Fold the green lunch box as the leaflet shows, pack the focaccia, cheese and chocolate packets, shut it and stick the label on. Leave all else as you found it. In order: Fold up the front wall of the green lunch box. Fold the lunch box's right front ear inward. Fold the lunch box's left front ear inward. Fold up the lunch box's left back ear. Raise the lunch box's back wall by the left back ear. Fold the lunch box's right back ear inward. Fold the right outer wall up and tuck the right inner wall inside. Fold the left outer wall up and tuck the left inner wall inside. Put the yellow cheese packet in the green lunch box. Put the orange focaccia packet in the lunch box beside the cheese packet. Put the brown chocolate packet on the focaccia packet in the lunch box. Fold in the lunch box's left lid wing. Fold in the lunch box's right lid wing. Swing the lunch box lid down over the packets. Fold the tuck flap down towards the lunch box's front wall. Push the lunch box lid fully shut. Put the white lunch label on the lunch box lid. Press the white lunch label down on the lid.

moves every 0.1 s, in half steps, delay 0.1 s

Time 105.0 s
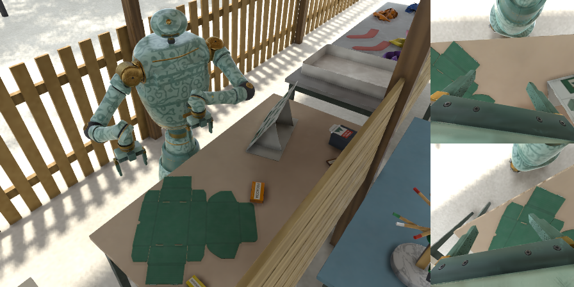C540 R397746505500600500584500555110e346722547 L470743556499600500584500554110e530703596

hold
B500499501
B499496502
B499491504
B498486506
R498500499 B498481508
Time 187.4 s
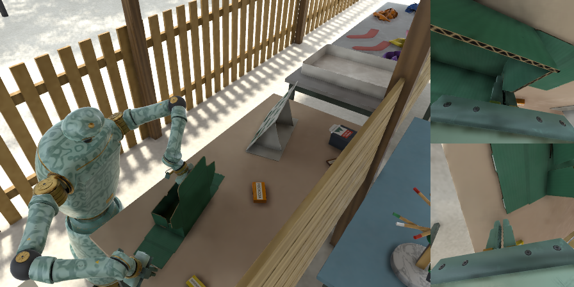C540 R429782401536587534542452577006e338729382 L468782500551583480537500593002e444710579

R511480517467486513540e543460512
R516492532468486516538
R521498540470484516500
R522502538472484517500
R515522527480490512500
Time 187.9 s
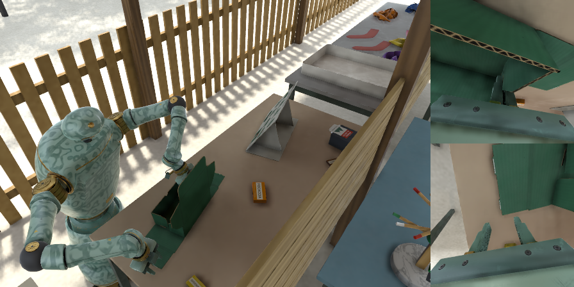C540 R432778407522596514536478591050e349720385 L468782500551583480537500593002e444710579

R510538519489494506500
R508534523
R513512533
R513484533
R512462530
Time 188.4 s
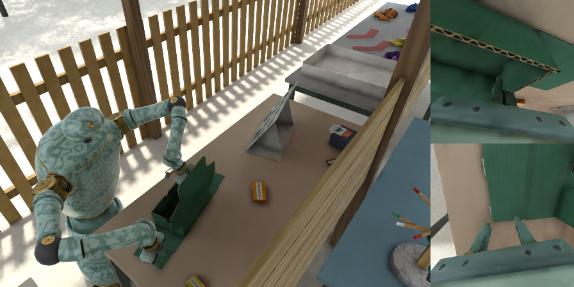C540 R435783414516599505532490594050e358720389 L468782500551583480537500593002e444710579

R514456531
R515460538500500500490
R517466541503500499500
R512472535508500497467
R501482498513504494500
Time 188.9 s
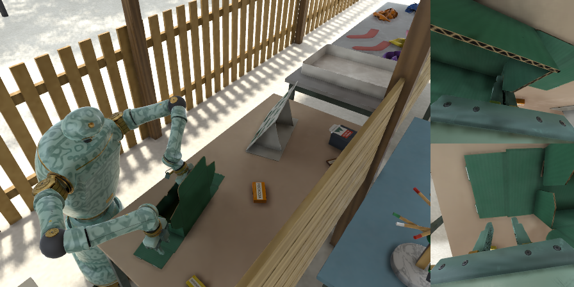C540 R438773423517598506532489594040e362715392 L468782500551583480537500593002e444710579

R486492463514508492500
R478496440514510492500
R476498439514508492500
R478508445518510492500
R483518449521512491500
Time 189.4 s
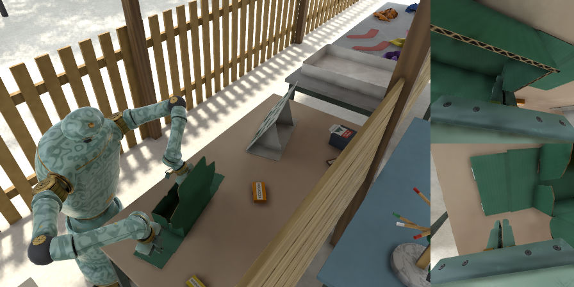C540 R434770414525595517537475590005e349719385 L468782500551583480537500593002e444710579

R487522450521512491500
R486526454521510491500
R486542463521508491500
R492556471518508492500
R498542482510506495500
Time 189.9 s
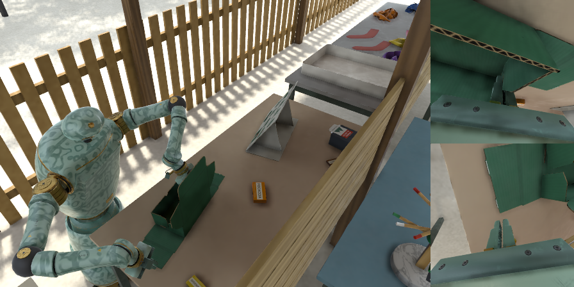C540 R430777403534589531541457580005e339726382 L468782500551583480537500593002e444710579

R500518494504502500500
hold
hold
R492506521486500508540 L497534501
R482510540475500516540 L497540501
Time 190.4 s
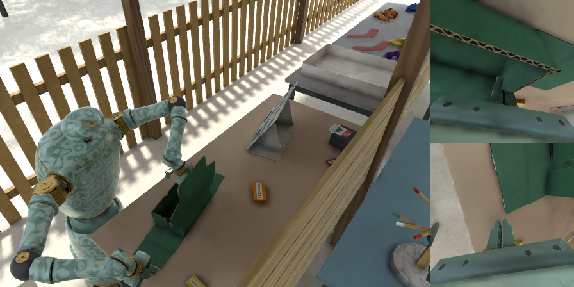C540 R429782401536587534542452577005e338729382 L468782500551583480537500593002e444710579

R476512551467498519540 L497542501
R477514549469498520511e531470508
R479516548469498518500
R483518543472500517500
R492526533482500512500
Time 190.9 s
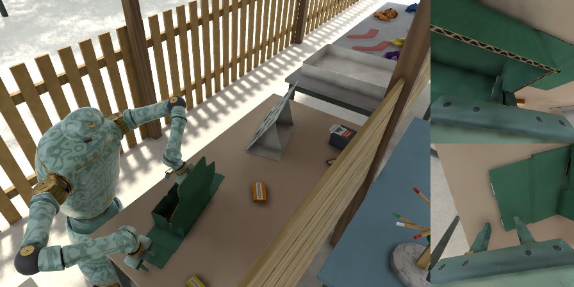C540 R423785413522597510547480586050e344723383 L468782500551583480537500593002e444711579

R501532520493500506500
R508526514
R511510515
R514510520
R516508521
